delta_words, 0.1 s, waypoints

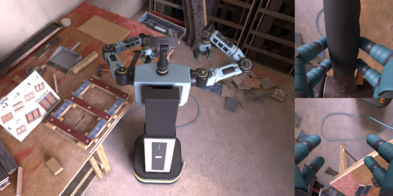R 361 1215 1230, -2 100 -1, -95 -2 -31, 63, tips 19 -40 131, 19 39 131, -19 40 131, -19 -39 131. L -6 1437 1423, 16 99 -2, -94 16 29, 34, tips 19 24 130, 19 -26 130, -19 -23 131, -19 23 130. Base. Camera 2382, -1 81 59, 100 1 0

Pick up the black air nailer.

R left 22 down 11 away 9 tipnear 3 cw 3 tipleft 11 open 1t500499500i500501500m500501500r500500500 L right 15 up 30 near 24 tipnear 3 ccw 3 tipright 13 close 15t500466482i500548468m500547467r500453467 B500500500
